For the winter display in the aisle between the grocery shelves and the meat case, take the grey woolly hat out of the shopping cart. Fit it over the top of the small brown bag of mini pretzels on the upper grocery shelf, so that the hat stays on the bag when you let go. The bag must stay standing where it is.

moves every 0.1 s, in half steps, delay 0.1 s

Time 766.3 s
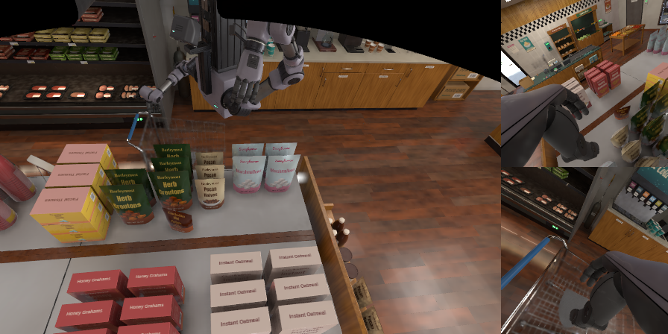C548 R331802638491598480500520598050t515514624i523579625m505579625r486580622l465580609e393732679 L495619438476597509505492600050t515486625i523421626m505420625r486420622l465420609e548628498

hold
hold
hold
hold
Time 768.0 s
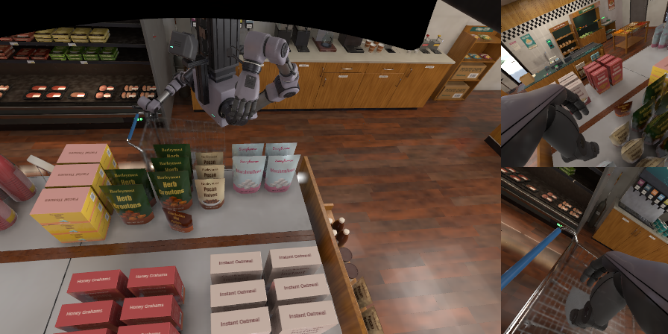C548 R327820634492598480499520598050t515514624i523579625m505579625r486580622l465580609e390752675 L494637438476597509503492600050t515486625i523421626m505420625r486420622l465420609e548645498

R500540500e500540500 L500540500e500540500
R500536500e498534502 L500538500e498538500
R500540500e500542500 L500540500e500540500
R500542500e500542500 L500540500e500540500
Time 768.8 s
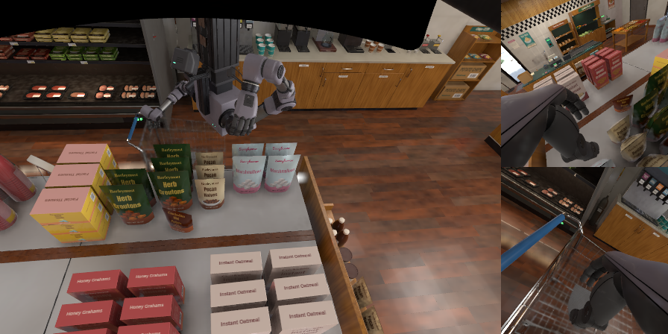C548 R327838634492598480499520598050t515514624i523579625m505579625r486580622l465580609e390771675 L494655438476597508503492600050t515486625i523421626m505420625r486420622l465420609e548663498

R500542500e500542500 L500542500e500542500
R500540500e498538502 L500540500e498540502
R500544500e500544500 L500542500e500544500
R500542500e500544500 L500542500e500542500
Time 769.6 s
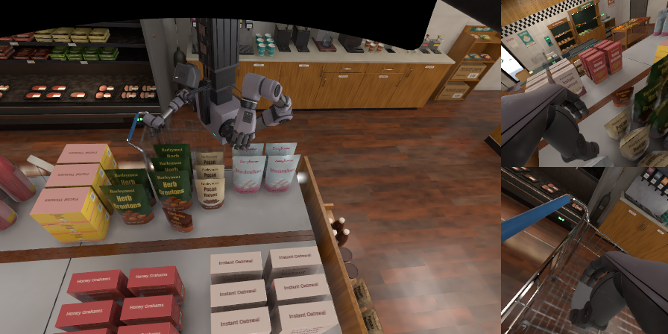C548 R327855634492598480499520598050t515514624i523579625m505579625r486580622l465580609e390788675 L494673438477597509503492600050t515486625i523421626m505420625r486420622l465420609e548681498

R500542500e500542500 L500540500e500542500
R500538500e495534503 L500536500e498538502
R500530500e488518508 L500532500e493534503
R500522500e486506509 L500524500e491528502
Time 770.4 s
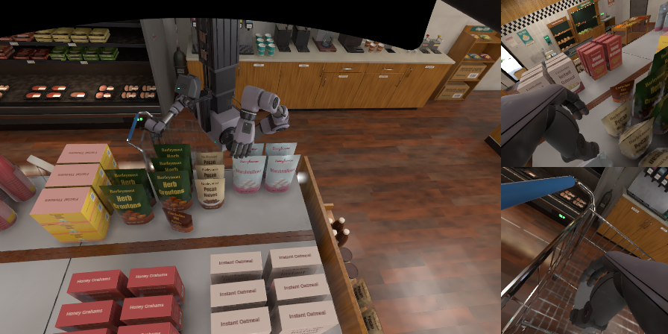C548 R327867634492598480499520598050t515514624i523579625m505579625r486580622l465580609e388798677 L494684438477597508503492600050t515486625i523421626m505420625r486420622l465420609e546693498

hold
R501510506
R503522513500502500500
R509542526502502500500
R512558537502504502500
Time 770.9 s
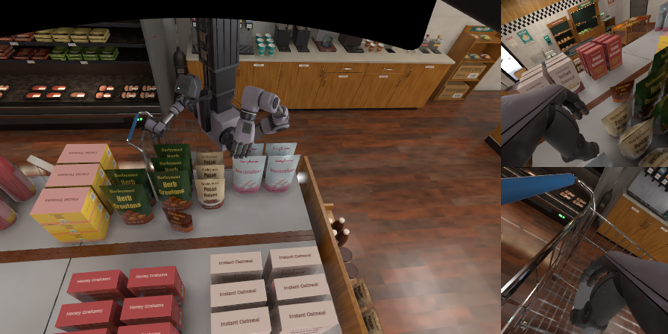C548 R328869636492598480499520598050t515514624i523579625m505579625r486580622l465580609e389799676 L494684438477597509503492600050t515486625i523421626m505420625r486420622l465420609e547693498

R522574548504504501500
R529578553
R537584557506502499500
R543582558509502498500
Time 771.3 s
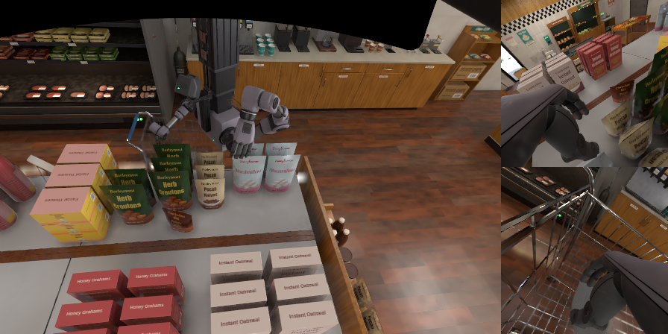C548 R332884645491598482501519598050t515514624i523579625m505579625r486580622l465580609e399807676 L494684438477597508503492600050t515486625i523421626m505420625r486420622l465420609e547693498

R550578554509500498500
R556574553509498496500
R562570552510498494500
R567568549510496494500
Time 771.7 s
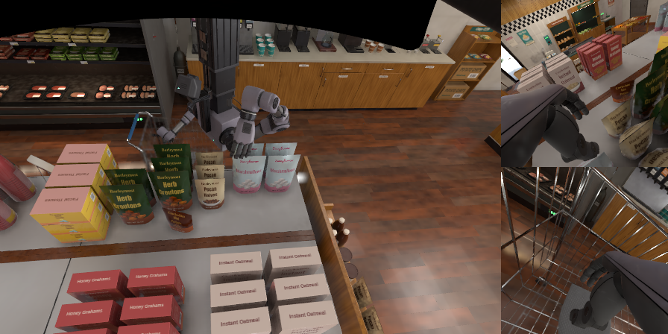C548 R344902659495599488501512599050t515514624i523579625m505579625r486580622l465580609e414817672 L494684438476597509503492600050t515486625i523421626m505420625r486420622l465420609e547693498

R572566544510494494500
R575562541510494492500
R575556539508494490500
R574552537508494490500
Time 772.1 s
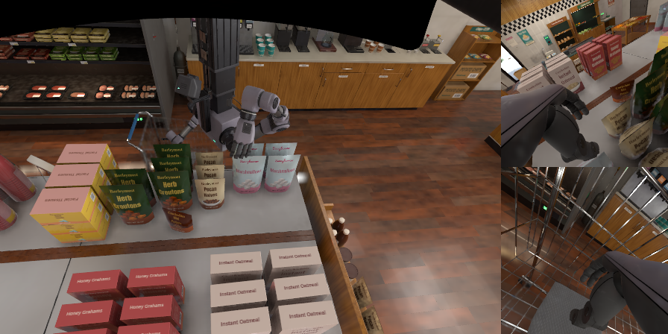C548 R357915667500600494498506600050t515514624i523579625m505579625r486580622l465580609e423821669 L494684438477597508503492600050t515486625i523421626m505420625r486420622l465420609e547693498

R567542531508494492500
R556534523506494493500
R539524517503496495500
R524514511503498497500
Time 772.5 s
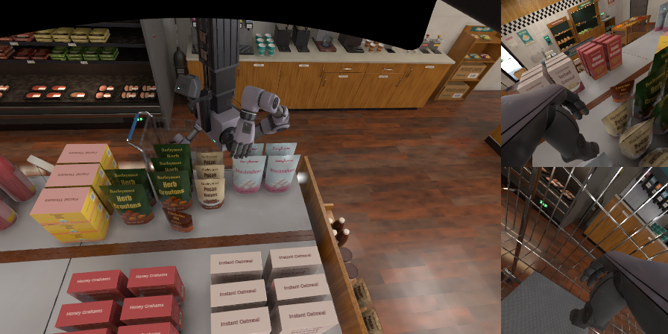C548 R372924674507600500494501600050t515514624i523579625m505579625r486580622l465580609e431823666 L495684438477597508503492600050t515486625i523421626m505420625r486420622l465420609e547693498

R511506506
hold
hold
hold
R496508501
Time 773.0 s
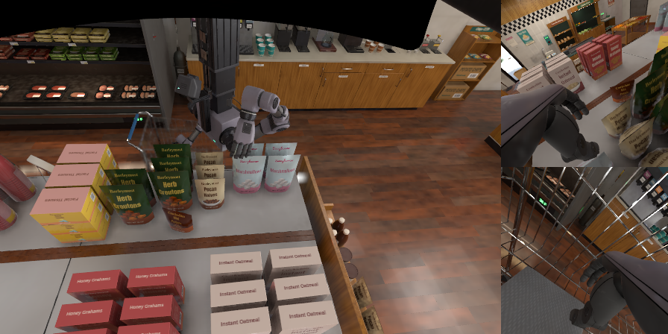C548 R375926676509600501493500600050t515514624i523579625m505579625r486580622l465580609e433824665 L494684438477597509503492600050t515486625i523421626m505420625r486420622l465420609e547693498

R491516502
R485528505498500500500
R480538508
R477548511496500499500
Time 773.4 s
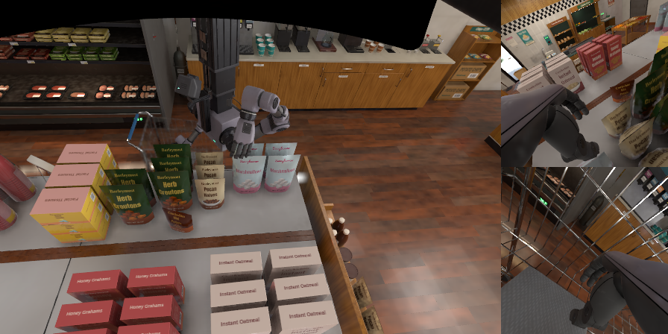C548 R374929676509600500493500600050t515514624i523579625m505579625r486580622l465580609e431826663 L494684438477597509503492600050t515486625i523421626m505420625r486420622l465420609e547693498

R475554513
R479552512498500500500
R484544507
R493536505
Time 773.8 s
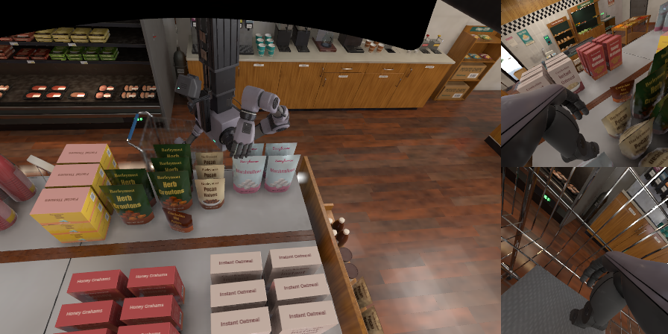C548 R369940679510600498493503600050t515514624i523579625m505579625r486580622l465580609e423832653 L494684438477597509503492600050t515486625i523421626m505420625r486420622l465420609e547693498

R498526502
R500516500
R500510498
R500506500
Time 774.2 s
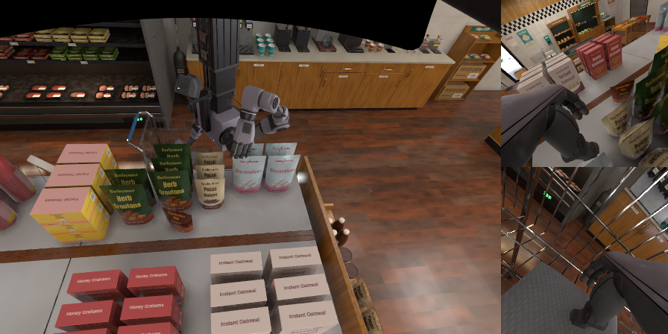C548 R368946679510600498493503600050t515514624i523579625m505579625r486580622l465580609e418836647 L494684438477597509503492600050t515486625i523421626m505420625r486420622l465420609e547693498

hold
hold
hold
R500500502
R497504505
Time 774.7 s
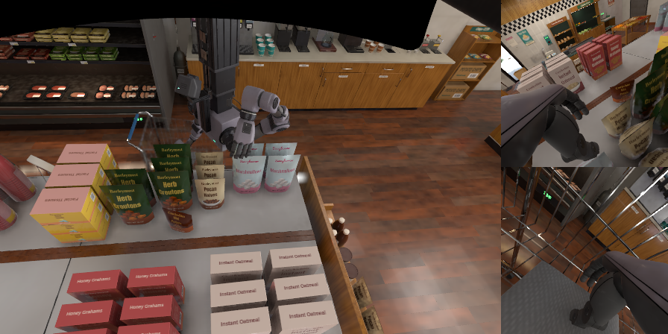C548 R368947679509600498493503600050t515514624i523579625m505579625r486580622l465580609e418836646 L494684438477597509503492600050t515486625i523421626m505420625r486420622l465420609e547693498

R494506507
R495506503
R500506502
R502506500498502500500
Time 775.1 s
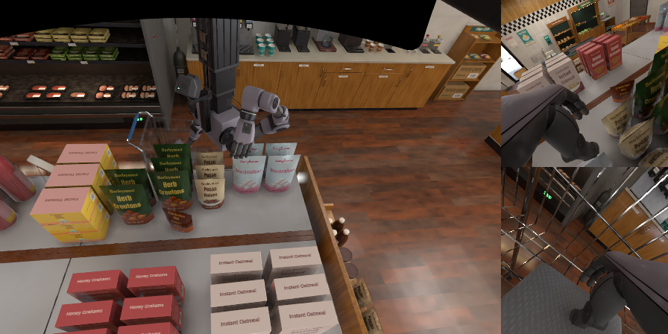C548 R367948680509600498493503600050t515514624i523579625m505579625r486580622l465580609e416837644 L494684438477597509503492600050t515486625i523421626m505420625r486420622l465420609e547693498

R500504500
R498504502500500500500
hold
R500504498
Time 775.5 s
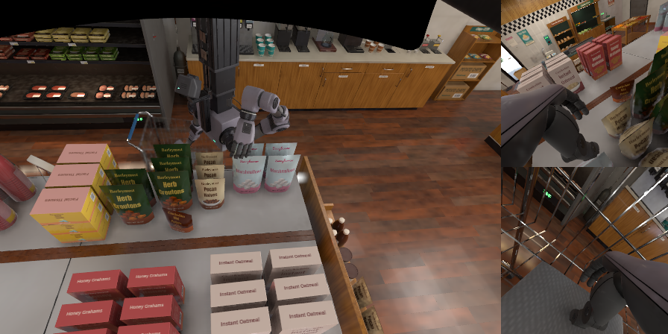C548 R367949681510599497493504600050t515514624i523579625m505579625r486580622l465580609e414837643 L494684438477597509503492600050t515486625i523421626m505420625r486420622l465420609e547693498

R500500500
hold
R502500500
R502500500
hold
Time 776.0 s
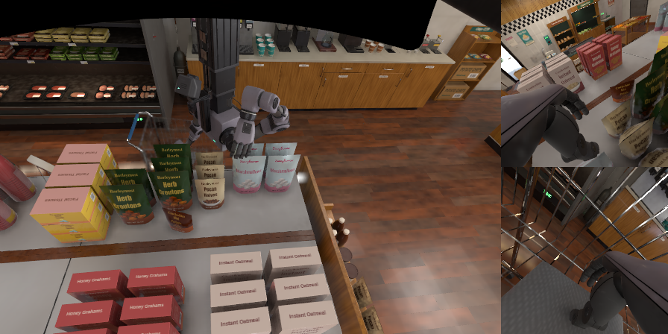C548 R367949680510599497493504600050t515514624i523579625m505579625r486580622l465580609e414837642 L494684438477597509503492600050t515486625i523421626m505420625r486420622l465420609e547693498

Rt500501501
Rt500502500i500499500m500499500r500498500l500498500
Rt500505500i500495500m500495500r500495500l501495500
Rt500505500l501495500
Rt500505500i500495500m500495500r500495500l501495500
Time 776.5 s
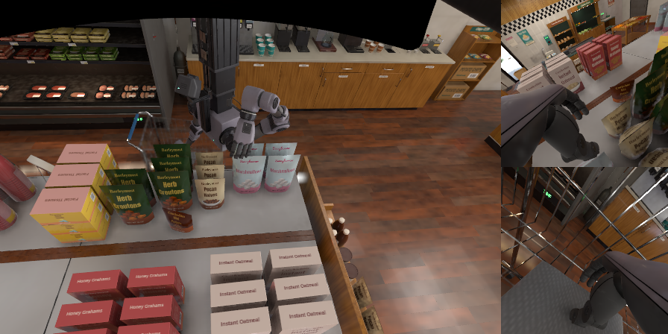C548 R367949680510599497493504600047t515515624i523577625m505578625r486578622l465578609e414837643 L494684438477597509503492600050t515486625i523421626m505420625r486420622l465420609e547693498

Rt500504500i500495500m500495500r500495500l501495500
Rt500505500i500495500m500495500r500495500l501495500
Ri500495500m500495500r500495500l501495500
Rt500505500i500495500m500495500r500495500l501495500
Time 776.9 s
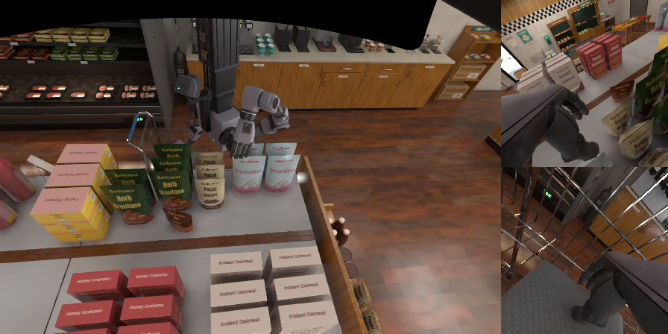C548 R367949680510599497493504600036t515520625i523571625m505571625r487571622l467571609e414837643 L494684438477597509503492600050t515486625i523421626m505420625r486420622l465420609e547693498

Rt500506500i500495500m500495500r500495500l501495500
Rt500506500i499495500m500495500r500495500l501495500
Rt500506500i499495500m500495500r500495500l501495500
Rt500507500i499494500m500495500r500495500l501496500
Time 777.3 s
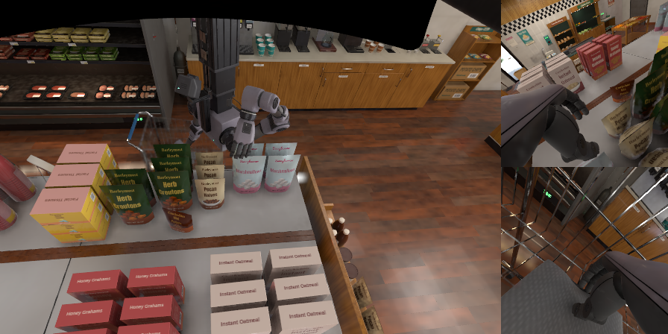C548 R367949680510599497493504600026t515524625i522565626m505565625r488565622l468565609e414837643 L494684438477597509503492600050t515486625i523421626m505420625r486420622l465420609e547693498

Rt500508500i499494500m500494500r500494500l501495500
Rt500508499i499494499m500494499r501494500l501495500
R502502500t500509499i499493500m500493499r501494500l501495500
Rt501504499m500493499r501494500l501495500
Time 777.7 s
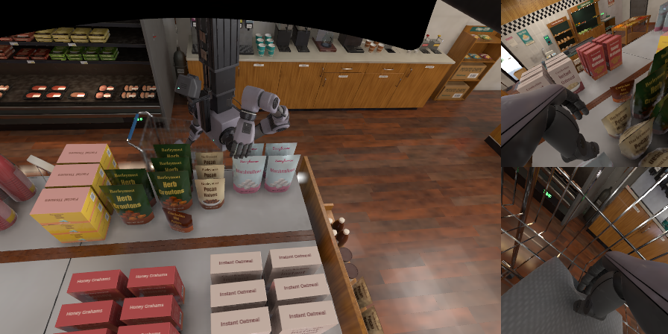C548 R367949680510599497493504600015t514529625i521558626m505561626r488558622l470559609e414837643 L494684438477597509503492600050t515486625i523421626m505420625r486420622l465420609e547693498

Ri499494500m500493499r501494499l501495500
Ri499492498m500492498r501494499l501495500
Rm500492498r501494500l501495500
Rm500492498l501496500
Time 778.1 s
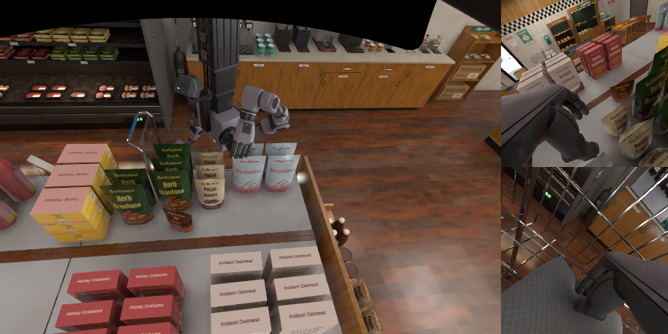C548 R367949681510599497493503600010t515529625i521552626m505557627r489551622l471552609e415837643 L494685438477597509503492600050t515486625i523421626m505420625r486420622l465420609e547693498

Rm500493499
Rt501510498m500497498
Rt502525492i499490496m500493496
Rt504538484i499483492m500490494
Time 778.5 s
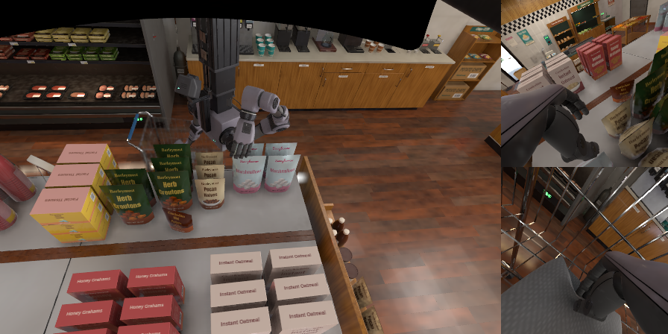C548 R367949681510599497493503600007t515529625i521549625m505552627r489547622l472548609e415837643 L494685438477597509503492600050t515486625i523421626m505420625r486420622l465420609e547693498

Rt506541480i498479489m500487493
hold
Ri498478489m500487493
Rt506540480
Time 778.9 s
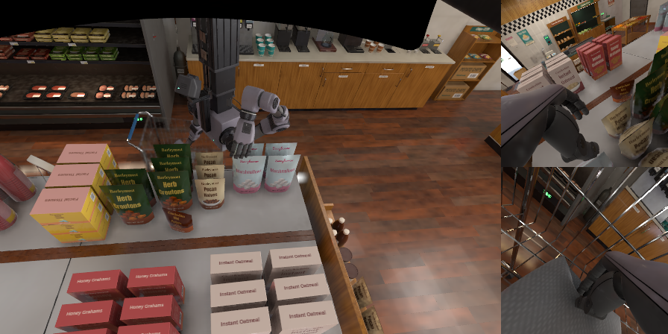C548 R367949681510599497493503600002t515533624i521549625m505552626r489547622l472548609e415837643 L494684438477597509503492600050t515486625i523421626m505420625r486420622l465420609e547693498

Rm500486493
Rt506541479
Ri498477488
hold
R503500497
R504496493
R502490490
R501482488m500486493
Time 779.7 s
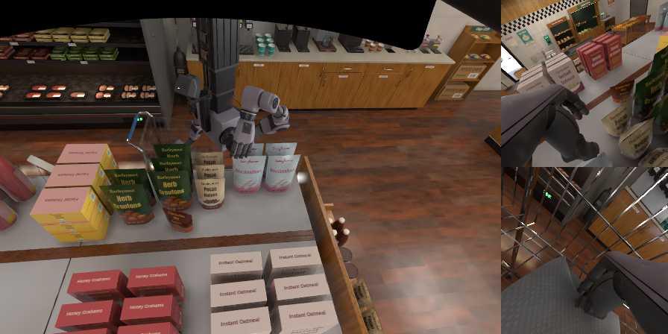C548 R367948680510600497493503600002t515533624i521549625m505551626r489547622l472548609e416837644 L494684438477597509503492600050t515486625i523421626m505420625r486420622l465420609e547693498

R501470486500498500500
R501460484500496500500
R500452482500492500500
R496442479502488500500
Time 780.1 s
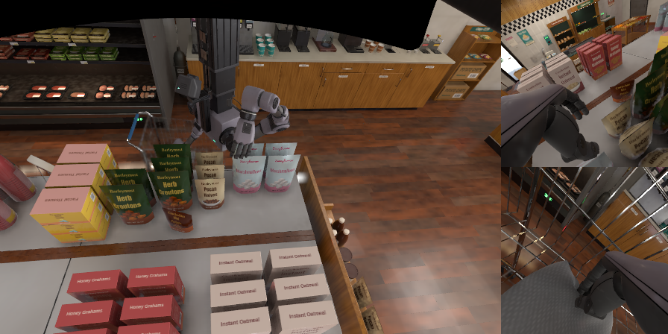C548 R368941677510600498491503600001t515533625i521549625m505551627r489547622l472548609e422834651 L494684438477597509503492600050t515486625i523421626m505420625r486420622l465420609e547693498

R495432476502484500500
R495428476502482500500
R493428476502478502500
R489434477503476503500
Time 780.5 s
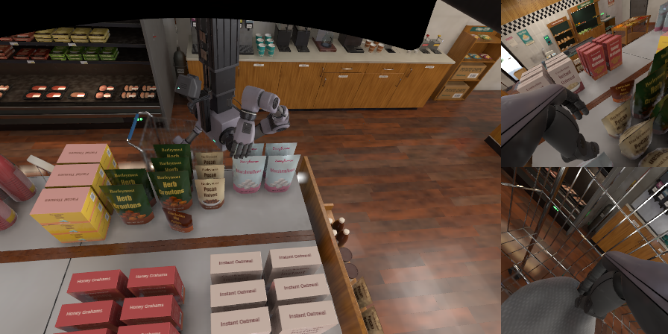C548 R367926672509600501479501598001t515533625i521549625m505551627r489547622l472548609e429827661 L494684438476597509503492600050t515486625i523421626m505420625r486420622l465420609e547693498

R485442476503472503500
R480450477501470504500t505541479
R476454478501466506500
R474460480501464506500
